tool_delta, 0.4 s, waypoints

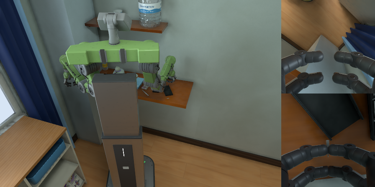R 229 1127 1641, 4 99 16, -90 -4 44, 0, tips 18 -7 130, 18 7 131, -18 6 130, -18 -6 130. L -647 1023 1483, 0 100 1, -95 0 -31, 14, tips 18 15 131, 18 -14 130, -18 -14 130, -18 15 130. Base. Camera 2093, -3 61 79, 100 4 0

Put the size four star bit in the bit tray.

R568571495496485475501t500505497i500493495m500493496r500507496 L499500500500500500501t500500499i500500500m500500500r500500500 B500500500
